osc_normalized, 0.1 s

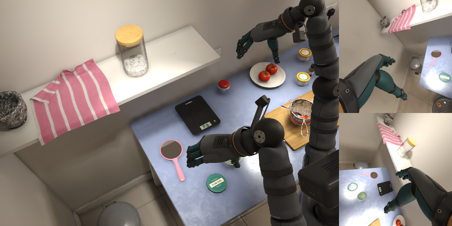R 324 -379 646, 0 0 -100, 100 0 0, 96, tips 15 -12 123, 21 106 124, 4 106 125, -13 107 122, -28 104 102. L 383 -6 614, 0 0 -100, -100 0 0, 96, tips 15 12 123, 21 -106 124, 4 -106 125, -13 -107 122, -28 -104 102. Camera 336 375 1351, 23 -54 -81, -95 -29 -7

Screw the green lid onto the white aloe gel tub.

[-0.004, 0.002, -0.002, 0.000, 0.000, 0.000, -1.00, 0.000, 0.000, 0.000, 0.000, 0.000, 0.000, 0.000, 0.000, 0.000, 0.000, 0.000, 0.000, 0.000, 0.000, 0.000, -0.003, 0.003, -0.001, 0.000, 0.000, 0.000, -1.00, 0.000, 0.000, 0.000, 0.000, 0.000, 0.000, 0.000, 0.000, 0.000, 0.000, 0.000, 0.000, 0.000, 0.000, 0.000]
